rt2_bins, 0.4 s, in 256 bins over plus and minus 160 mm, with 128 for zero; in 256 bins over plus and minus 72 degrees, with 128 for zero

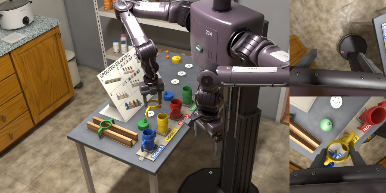R 327 -147 191, 0 0 -100, -97 26 0, 61. L 342 312 299, 0 0 -100, 0 -100 0, 110. Base. Camera 915 1060 1183, -34 -74 -58, -88 46 -8

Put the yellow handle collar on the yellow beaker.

0 104 148 109 128 128 129 128 128 129 128 128 128 128 0 128 128 128
